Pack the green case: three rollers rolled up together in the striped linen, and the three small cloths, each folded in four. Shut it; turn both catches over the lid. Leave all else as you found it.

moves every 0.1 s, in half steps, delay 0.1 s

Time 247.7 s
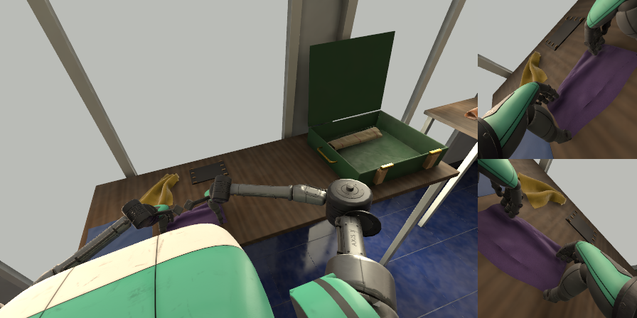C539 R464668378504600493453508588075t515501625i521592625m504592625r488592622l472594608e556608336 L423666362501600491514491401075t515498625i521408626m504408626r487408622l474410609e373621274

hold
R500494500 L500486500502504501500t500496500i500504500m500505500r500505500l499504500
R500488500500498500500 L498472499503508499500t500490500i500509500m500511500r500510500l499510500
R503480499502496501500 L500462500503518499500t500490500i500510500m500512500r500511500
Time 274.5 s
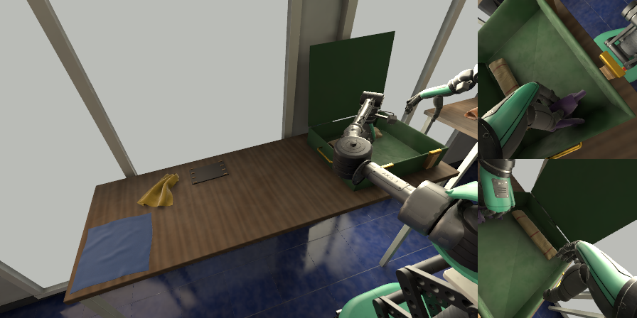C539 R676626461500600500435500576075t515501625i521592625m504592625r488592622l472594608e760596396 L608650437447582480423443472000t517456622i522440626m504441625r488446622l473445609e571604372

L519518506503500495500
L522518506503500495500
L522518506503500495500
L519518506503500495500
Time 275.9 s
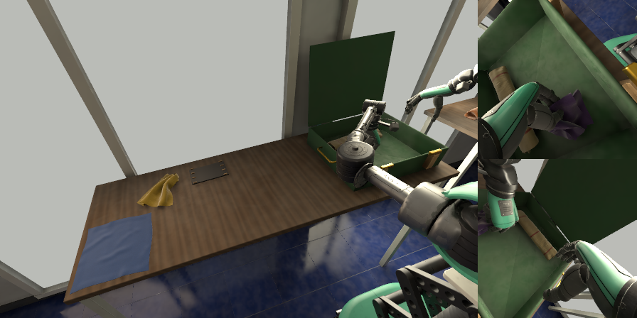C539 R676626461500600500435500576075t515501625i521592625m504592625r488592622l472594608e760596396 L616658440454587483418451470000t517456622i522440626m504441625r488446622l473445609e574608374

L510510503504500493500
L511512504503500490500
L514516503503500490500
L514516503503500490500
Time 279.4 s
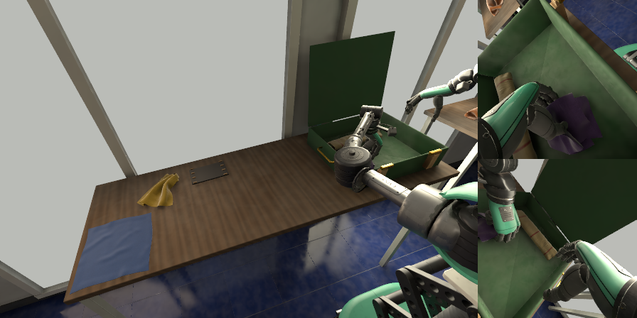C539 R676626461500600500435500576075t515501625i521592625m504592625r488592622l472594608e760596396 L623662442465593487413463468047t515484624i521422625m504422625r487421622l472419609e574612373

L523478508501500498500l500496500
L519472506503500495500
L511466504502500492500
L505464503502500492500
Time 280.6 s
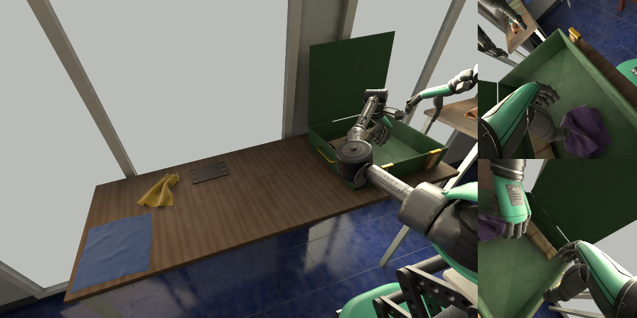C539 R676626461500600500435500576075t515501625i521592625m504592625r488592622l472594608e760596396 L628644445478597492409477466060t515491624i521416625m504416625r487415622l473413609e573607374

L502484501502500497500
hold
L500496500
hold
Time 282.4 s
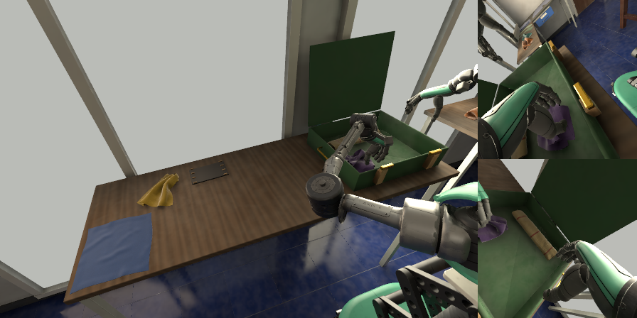C539 R676626461500600500435500576075t515501625i521592625m504592625r488592622l472594608e760596395 L619654423497600500406497465042t515481624i521424625m504423625r487423622l473421609e549620350

L497542494
L497528498
L498514499
hold
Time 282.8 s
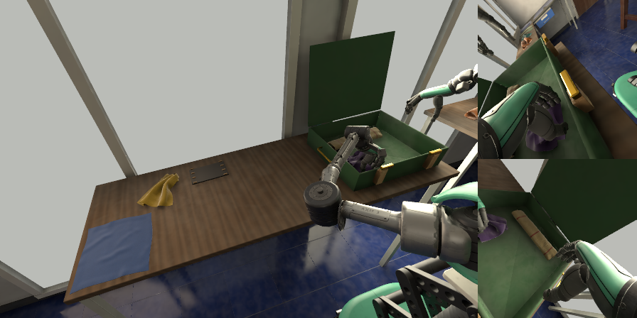C539 R676626461500600500435500576075t515501625i521592625m504592625r488592622l472594608e760596396 L619661422500600500406500466044t515483624i521424625m504423625r487423622l473421609e548623348

hold
hold
L498498503
L497498510
L495500518
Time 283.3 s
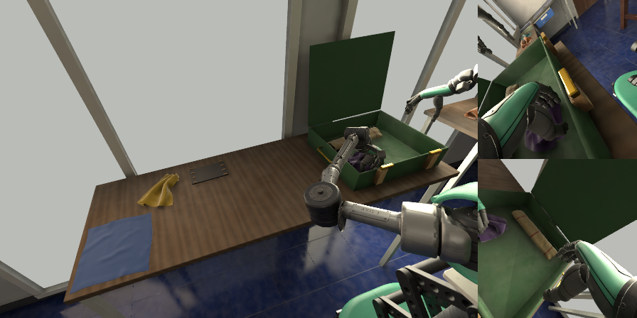C539 R676626461500600500435500576075t515501625i521592625m504592625r488592622l472594608e760596396 L618662423500600500406500466044t515483624i521424625m504423625r487423622l473421609e548623348

L493500521501500498500
L491500525
L491498525
L492498526
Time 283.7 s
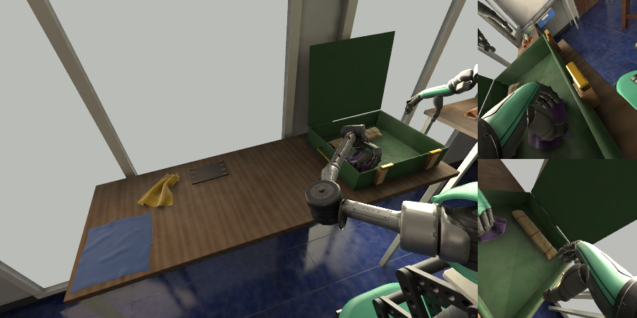C539 R676626461500600500435500576075t515501625i521592625m504592625r488592622l472594608e760596396 L617662427501600500406501466044t515483624i521424625m504423625r487423622l473421609e550623350

L491498525
L493500524
L493498524
L493498524
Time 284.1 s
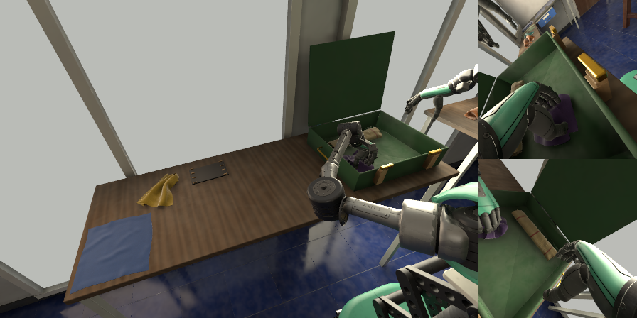C539 R676626461500600500435500576075t515501625i521592625m504592625r488592622l472594608e760596396 L615662432501600500406501466044t515483624i521424625m504423625r487423622l473421609e553623354

L491496525
L491496525
L492496523
L493496521
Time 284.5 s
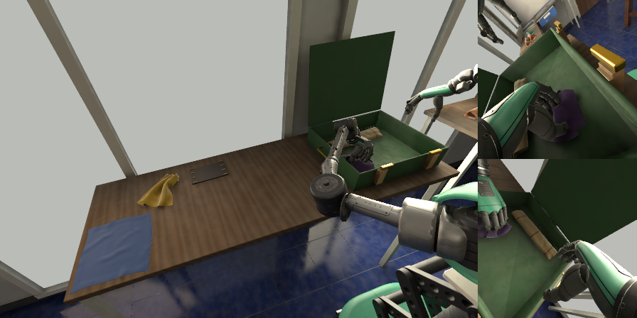C539 R676626461500600500435500576075t515501625i521592625m504592625r488592622l472594608e760596396 L614661437501600500406501466044t515483624i521424625m504423625r487423622l473421609e555622357

L494496519
L496496516
L496498511
hold
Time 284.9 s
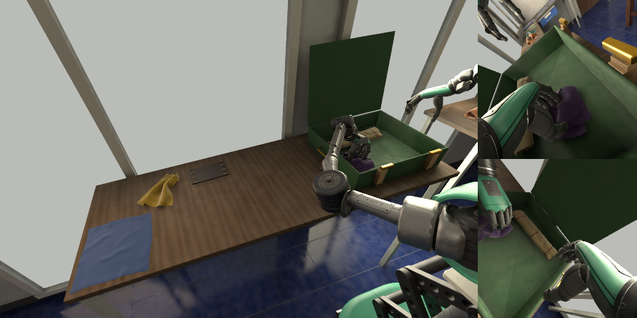C539 R676626461500600500435500576075t515501625i521592625m504592625r488592622l472594608e760596396 L612660441501600500406501466044t515483624i521424625m504423625r487423622l473421609e557622359

hold
hold
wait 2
L501490498
L503480499
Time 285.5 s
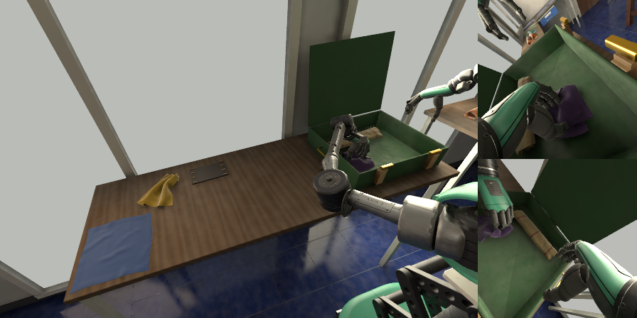C539 R676626461500600500435500576075t515501625i521592625m504592625r488592622l472594608e760596396 L612660441501600500406501466044t515483624i521424625m504423625r487423622l473421609e557622359

L504464500e499478506
L508456502499500502500
L511450504
L513452505498500503500
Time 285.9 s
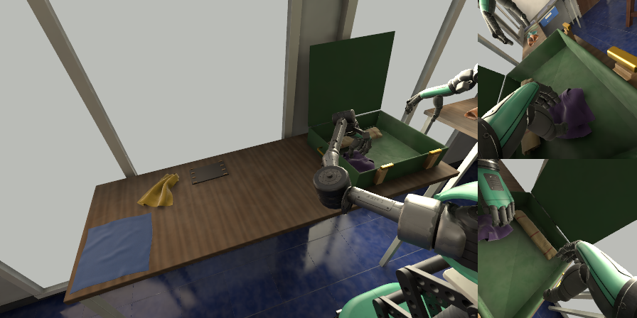C539 R676626461500600500435500576075t515501625i521592625m504592625r488592622l472594608e760596395 L613653442500600500406500466044t515483624i521424625m504423625r487423622l473421609e558617361

L513452510498500503500
L512454511500500504500
L513458510500500504500
L510462506498500503500
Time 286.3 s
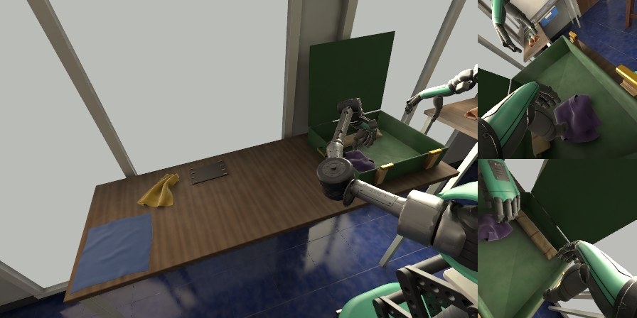C539 R676626461500600500435500576075t515501625i521592625m504592625r488592622l472594608e760596395 L616644443497600499406497466044t515483624i521424625m504423625r487423622l473421609e560612364

L509472505498500503500
L504480505
hold
hold
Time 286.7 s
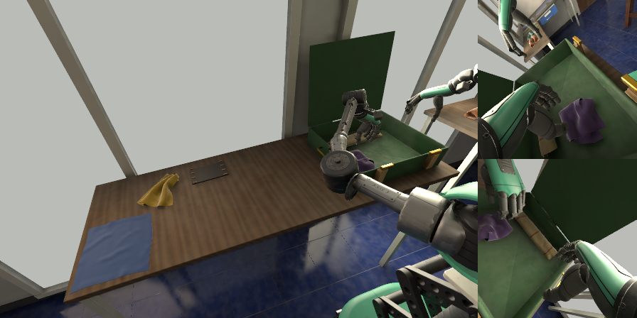C539 R676626461500600500435500576075t515501625i521592625m504592625r488592622l472594608e760596395 L617639444495600498406495466044t515483624i521424625m504423625r487423622l473421609e562610366

hold
L498506499t500503500i500497500m500497500r500498500l500497500
L497512501t500504500i500496500m500496500r500497500l500496500
L496520500501500498500
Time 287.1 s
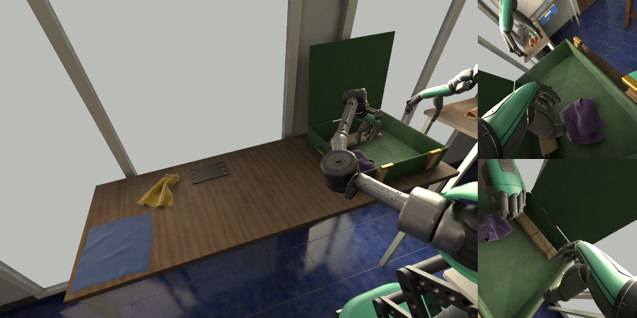C539 R676626461500600500435500576075t515501625i521592625m504592625r488592622l472594608e760596395 L617640444495600498406495466047t515484624i521422625m504422625r487422622l473419610e562610366

L493526500502500497500
L491530499
L491530499502500497500
L491530499
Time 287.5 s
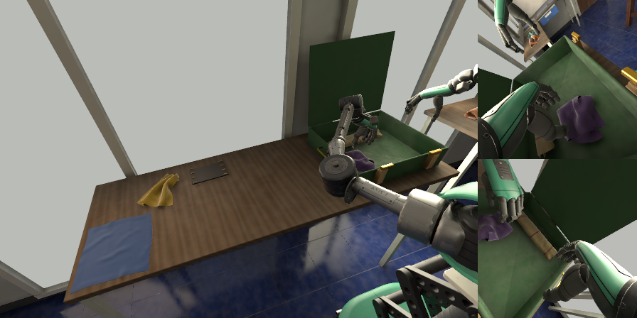C539 R676626461500600500435500576075t515501625i521592625m504592625r488592622l472594608e760596395 L616645445497600499406497466051t515486624i521420625m504419625r487420622l473417609e561614365

L491530499499500497500e493510492
L493530500499500497500
L492530502502500497500
L494530503
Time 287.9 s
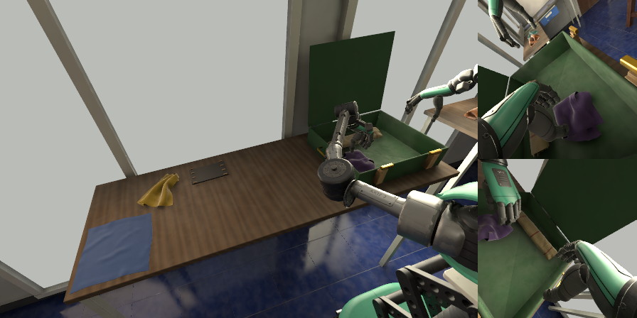C539 R676626461500600500435500576075t515501625i521592625m504592625r488592622l472594608e760596395 L614652445499600500406499466051t515486624i521420625m504419625r487420622l473417609e560616363

L494528506
L495528509
L497530510
L496528511
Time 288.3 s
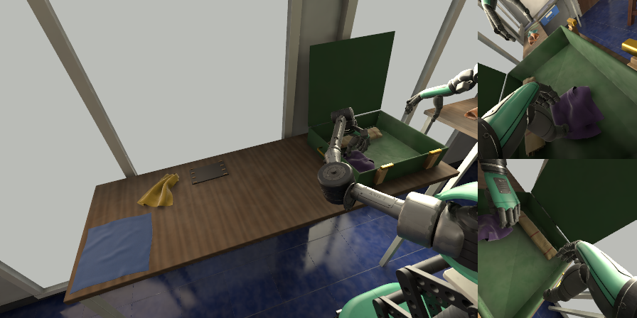C539 R676626461500600500435500576075t515501625i521592625m504592625r488592622l472594608e760596395 L613657446500600500406500466051t515486624i521420625m504419625r487420622l473417609e561618363

L496528511
L497526510
L498522508
L499516506
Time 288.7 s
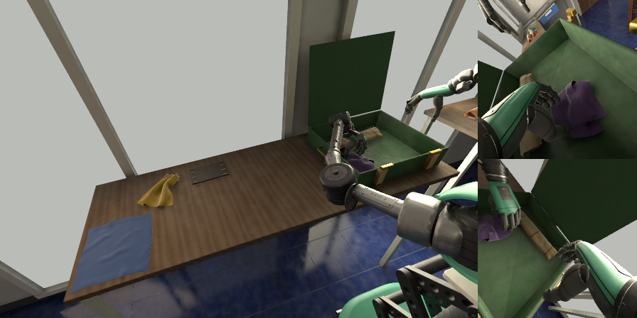C539 R676626461500600500435500576075t515501625i521592625m504592625r488592622l472594608e760596395 L612663448500600500406500466051t515486624i521420625m504419625r487420622l473417609e563620364

L498510503
L499506502
hold
hold
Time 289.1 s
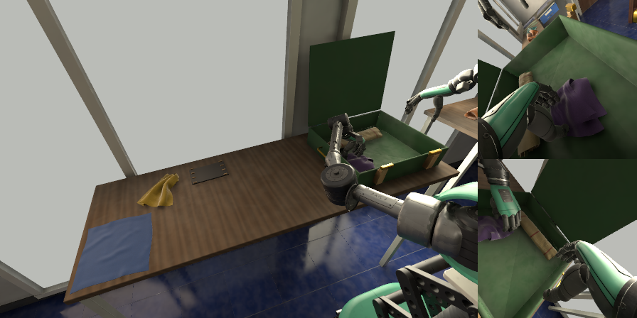C539 R676626461500600500435500576075t515501625i521592625m504592625r488592622l472594608e760596395 L612665449500600500406500466051t515486624i521420625m504420625r487420622l473417609e564621365

L500500500
Li500499500
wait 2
L500488500
L500474500
L500454500
L502444497
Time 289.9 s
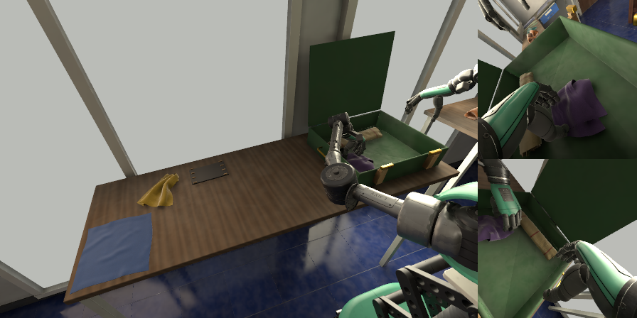C539 R676626461500600500435500576075t515501625i521592625m504592625r488592622l472594608e760596396 L612663449500600500406500466052t515487624i521419625m504419625r487420622l473417609e564621365

L507438492e490472501
L511440488e490472501
L515442486e491474499
L516444484
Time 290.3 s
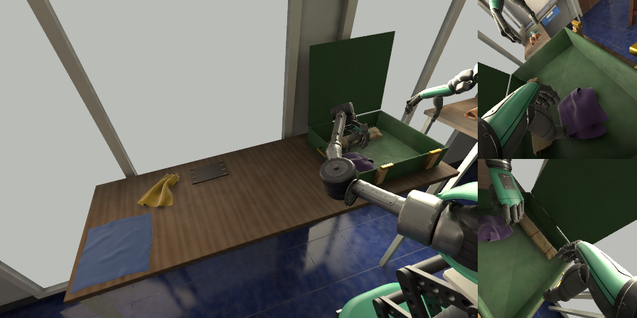C539 R676626461500600500435500576075t515501625i521592625m504592625r488592622l472594608e760596396 L614650448500600501406500466052t515487624i521419625m504419625r487420622l473417609e562615365

L515448486
L514454487
L510464490
L507474492
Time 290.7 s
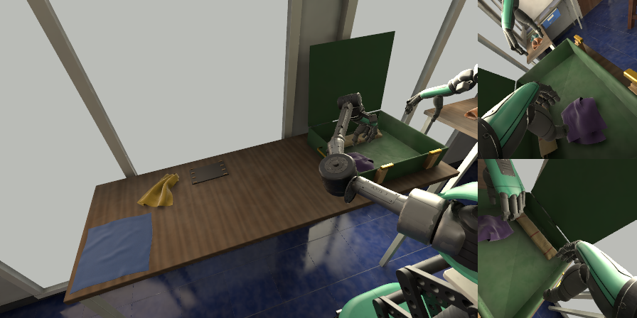C539 R676626461500600500435500576075t515501625i521592625m504592625r488592622l472594608e760596395 L616641445500600500406500466052t515487624i521419625m504419625r487420622l473417609e561612365

hold
hold
L500500500
hold
hold
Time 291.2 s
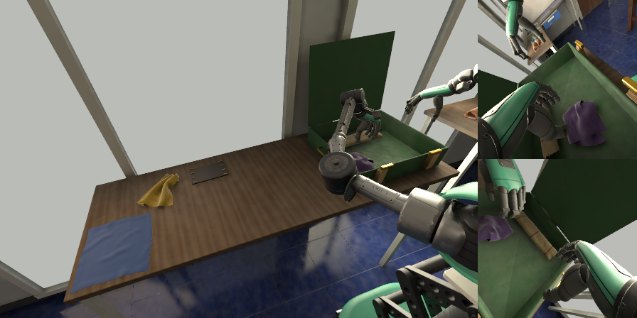C539 R676626461500600500435500576075t515501625i521592625m504592625r488592622l472594608e760596396 L617638444500600500406500466052t515487624i521419625m504419625r487420622l473417609e561611365

L498506499
L496514495
L492524493
L491530492
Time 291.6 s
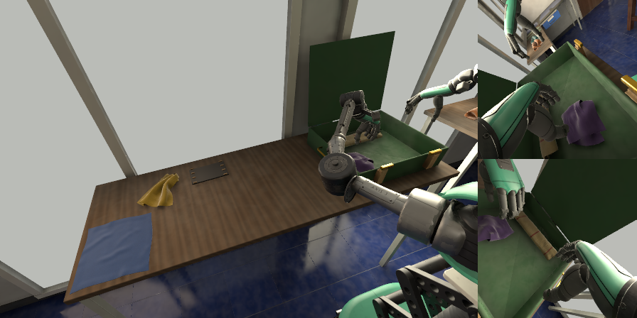C539 R676626461500600500435500576075t515501625i521592625m504592625r488592622l472594608e760596395 L617640444500600500406500466052t515487624i521419625m504420625r487420622l473417609e560612364

L491532492
L489534491
L489534491
L489534491
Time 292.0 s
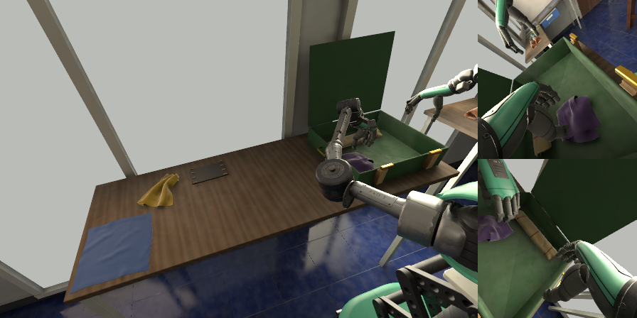C539 R676626461500600500435500576075t515501625i521592625m504592625r488592622l472594608e760596395 L614647442500600500406500465052t515487624i521419625m504420625r487420622l473417609e558616362

L492534491
L491534492e489510487
L492536493
L496536495
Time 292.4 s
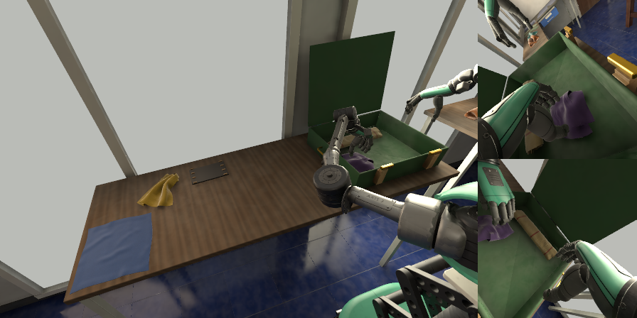C539 R676626461500600500435500576075t515501625i521592625m504592625r488592622l472594608e760596395 L613653441500600500406500465052t515487624i521419625m504420625r487420622l473417609e557618360

L500536496
L502536497
L501534498
L499528497
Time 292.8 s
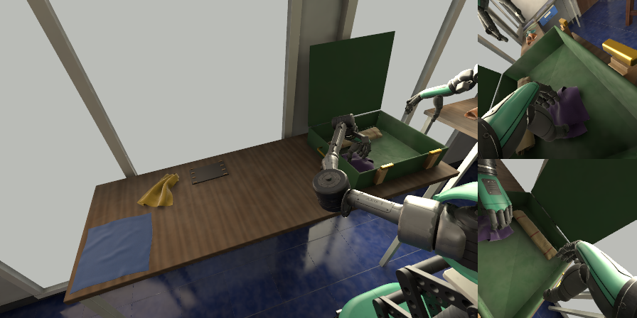C539 R676626461500600500435500576075t515501625i521592625m504592625r488592622l472594608e760596396 L613661440500600500406500466052t515487624i521419625m504419625r487420622l473417609e556621359

L499522497
L500516500
L500508500
Li500501500
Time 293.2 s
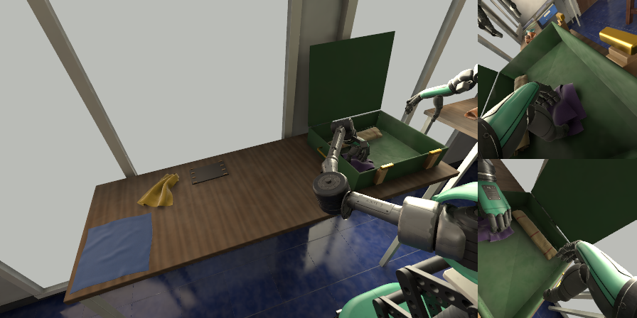C539 R676626461500600500435500576075t515501625i521592625m504592625r488592622l472594608e760596396 L613664440500600501406500466052t515487624i521419625m504420625r487420622l473417609e557623358

Lm500500501r500499500
hold
Lr500499499
hold
L499498497
L499488497
L500472500r500501501
L500456500
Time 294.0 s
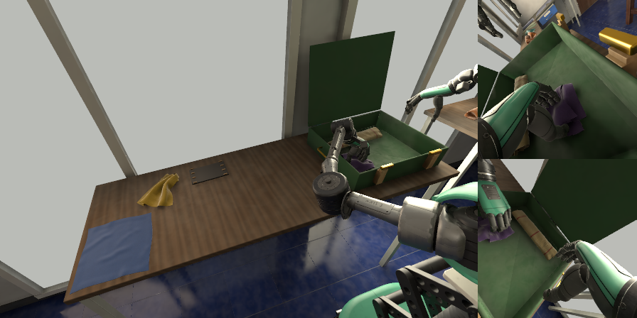C539 R676626461500600500435500576075t515501625i521592625m504592625r488592622l472594608e760596396 L612664440500600500406500465052t515487624i521420625m504420626r487418621l473417609e556623358

L502446501
L503444502500498500500e498472508
L506446506e501472510
L506446506498498499500e503474511
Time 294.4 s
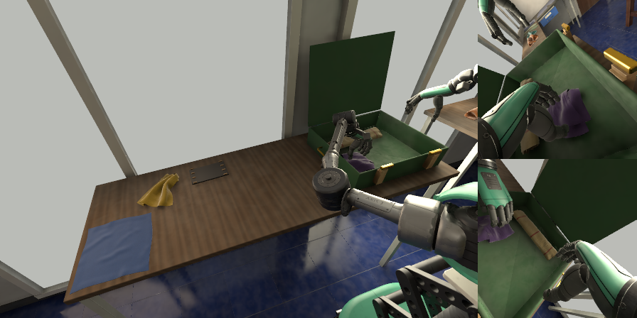C539 R676626461500600500435500576075t515501625i521592625m504592625r488592622l472594608e760596395 L613653440500600501406500465052t515487624i521420625m504420626r487419622l473417609e556617360

L507446504498498499500e505476512
L508446507500498500500
L509450505500498500500
L509454505500498500500
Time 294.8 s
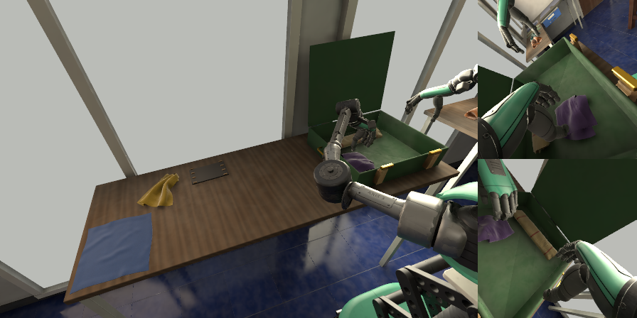C539 R676626461500600500435500576075t515501625i521592625m504592625r488592622l472594608e760596396 L614644441500600500407500464052t515487624i521420625m504420626r487419622l473417609e557614361

L505462503500498500500
L502470504500498500500
L501484503
L502492501
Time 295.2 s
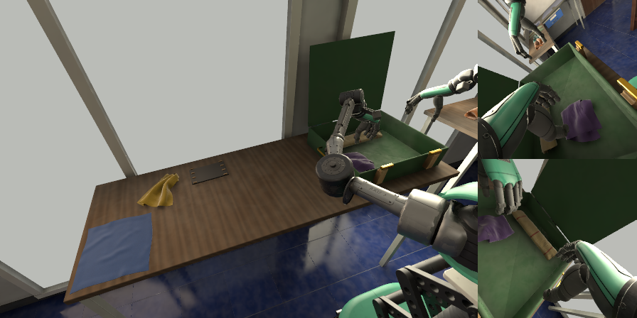C539 R676626461500600500435500576075t515501625i521592625m504592625r488592622l472594608e760596396 L615636442500600500407500463052t515487624i521420625m504420626r487419622l473417609e558610363

hold
hold
hold
R501494498 L500494500
R501480498e498498499 L501480498502500501500e512502500
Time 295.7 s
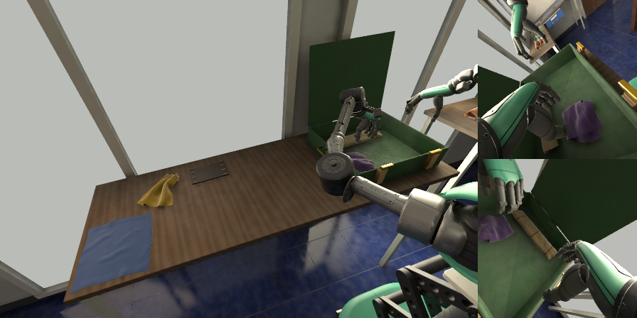C539 R676626461500600500435500576075t515501625i521592625m504592625r488592622l472594608e760596396 L616635442500600500407500462052t515487624i521420625m504420626r487419622l473417609e558610363

R501462498502500501500e494488499 L501462498e522496499
R501446498e492476498 L501446498e529486498
R500444496e491472499 L500444496e530478501
R501450498e491472499 L499450497e524474498
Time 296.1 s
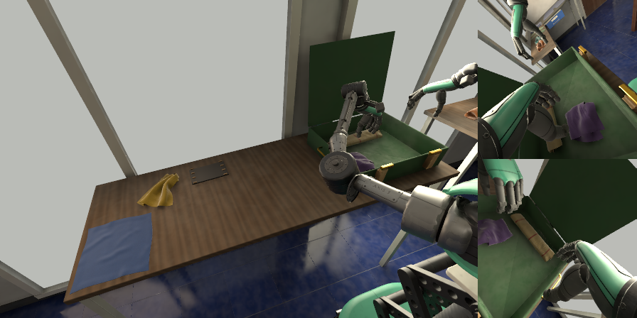C539 R676619461499600501435499576075t515501625i521592625m504592625r488592622l472594608e760594395 L616628442500600501407500462052t515487624i521420625m504420626r487419622l473417609e562609363

R500458500e492470498 L499458502e521470496
R499462502e492468498 L501464503e520468498
R499462502e493468496 L500464500e518468497
R500464500e493468496 L501464498e519468495
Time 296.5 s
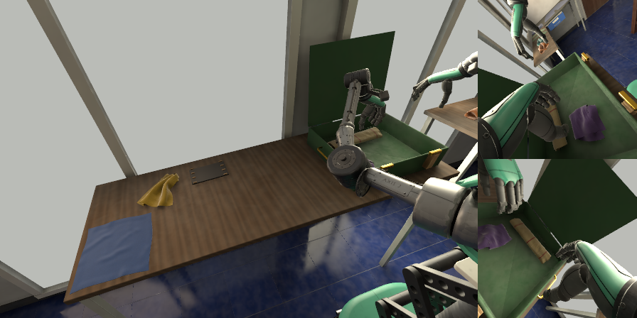C539 R676609461499600501435499576075t515501625i521592625m504592625r488592622l472594608e758586395 L616618442500600501407500462052t515487624i521420625m504420626r487419622l473417609e568601363

R500460500e493466496 L500460500e523466497
R500464500e493468496 L500464500e524468498
R500476500498500499500e495474497 L499476502e523478497
R500494500e496492500 Le517494498
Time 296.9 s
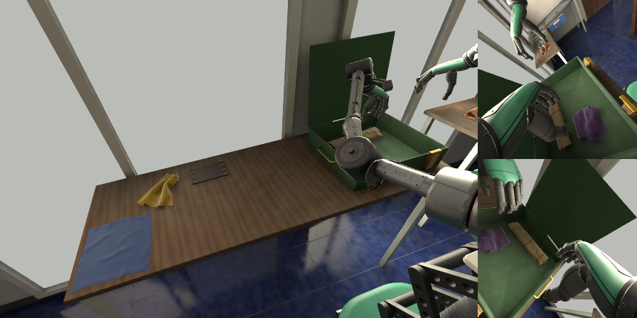C539 R676601461500600501435499576075t515501625i521592625m504592625r488592622l472594608e756580394 L615610442500600501407500462052t515487624i521420625m504420626r487419622l473417609e572595362

L500502500498500499500
L500502500
R499496502 L500496500500500500500
hold
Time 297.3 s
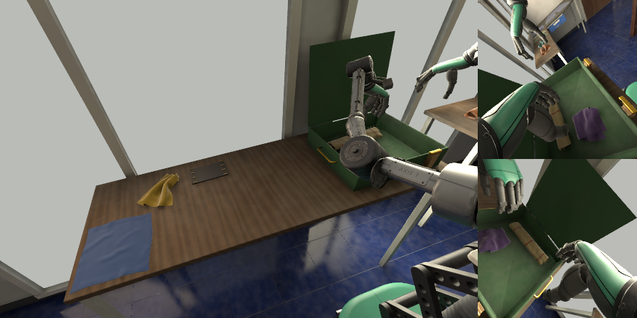C539 R676602461500600500435500576075t515501625i521592625m504592625r488592622l472594608e756580394 L615610442500600500407500462052t515487624i521420625m504420626r487419622l473417609e573595362

hold
L500498500 B500501500
B500504500
B499508500
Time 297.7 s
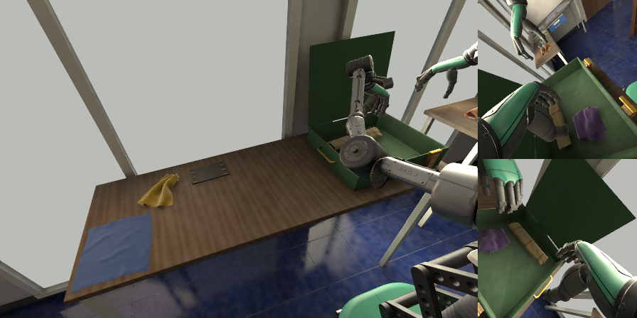C539 R676601461500600500435500576075t515501625i521592625m504592625r488592622l472594608e756580394 L615610442500600500407500462052t515487624i521420625m504420626r487419622l473417609e573595362

B498513500
B498517500
B498522500
B497526500
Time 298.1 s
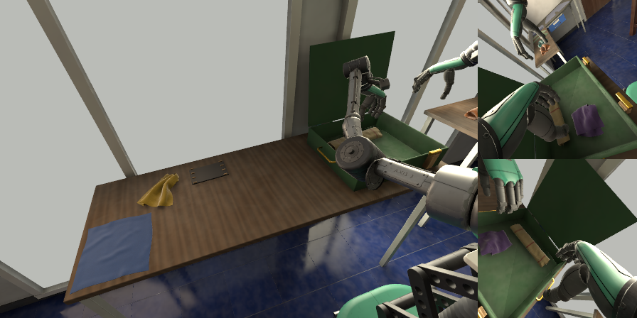C539 R672601459500600500435500576075t515501625i521592625m504592625r488592622l472594608e752580392 L611610441500600500407500462052t515487624i521420625m504420626r487419622l473417609e569595360

B496530500
B496533500
B496537500
B496541499
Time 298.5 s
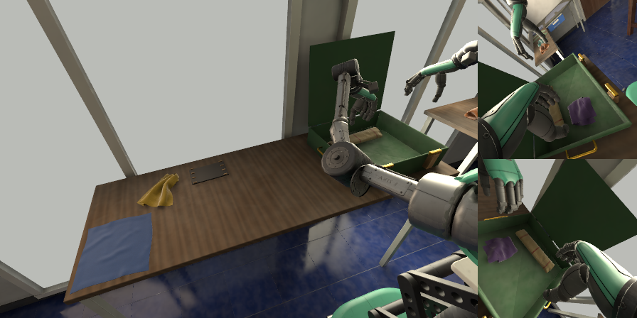C539 R660601453500600500435500576075t515501625i521592625m504592625r488592622l472594608e738580386 L599610435500600500407500462052t515487624i521420625m504420626r487419622l473417609e555595354

B495545499
B494548500
B494551500
B494554500
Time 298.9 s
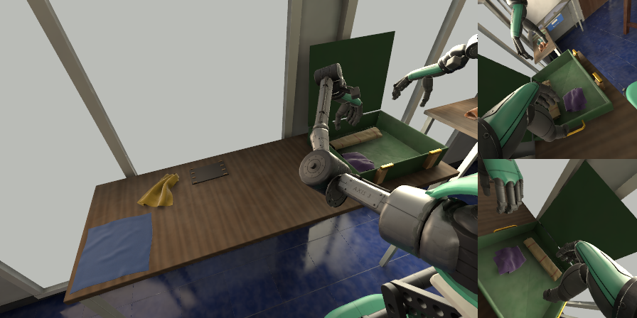C539 R645601447500600500435500576075t515501625i521592625m504592625r488592622l472594608e725580380 L585610428500600500407500462052t515487624i521420625m504420626r487419622l473417609e542595348

B494557500
B493559500
B493561499
B493563499
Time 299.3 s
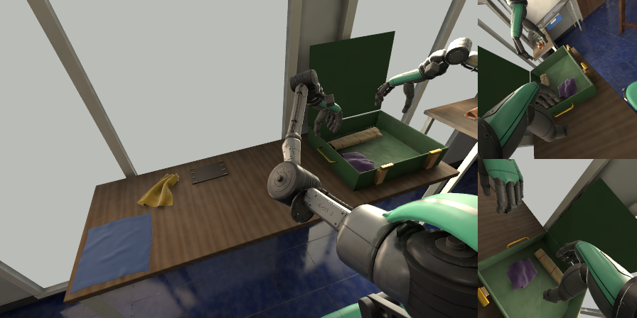C539 R625601437500600500435500576075t515501625i521592625m504592625r488592622l472594608e705580371 L564610419500600500407500462052t515487624i521420625m504420626r487419622l473417609e522595339

B493565500
B492567500
B492568500
B492569500
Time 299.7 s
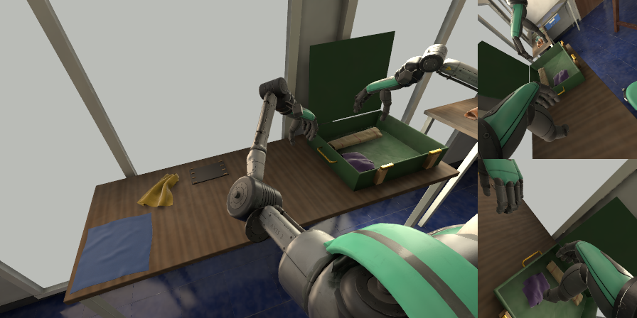C539 R598601425500600500435500576075t515501625i521592625m504592625r488592622l472594608e675580357 L538610407500600500407500463052t515487624i521420625m504420626r487419622l473417609e492595325

B492569500
B492570499
B493570499
B492570500
